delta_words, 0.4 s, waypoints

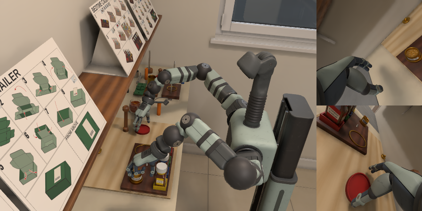R -27 931 1382, 0 100 0, -61 0 -79, 81, tips 13 -10 103, 20 90 104, 5 89 106, -8 34 55. L -13 796 876, 0 100 -1, 100 0 2, 54, tips 13 -6 104, 20 -73 105, 5 -72 106, -8 -34 55. Base. Camera 977, 3 51 86, 100 -6 0

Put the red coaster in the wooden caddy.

R down 1 away 10 tipaway 0t500500500i500500500m500500500r500500500 L right 0 open 1t500500500i500500500m500501500r500500499 B500500500
